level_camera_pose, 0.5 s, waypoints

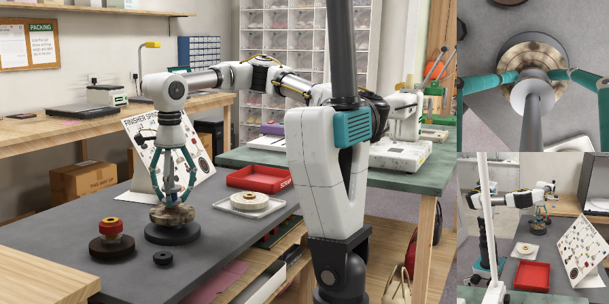R -149 421 1229, 0 100 0, 6 0 100, 45, tips 0 -29 198, 26 14 199, -25 15 199. Base. Camera 519, 0 23 97, 100 0 0
R463605557500600500506500600045t500500500i500500500m500500500 B500500500

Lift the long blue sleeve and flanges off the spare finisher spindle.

R463573557500600500506500600031t500518495i477486492m522487493
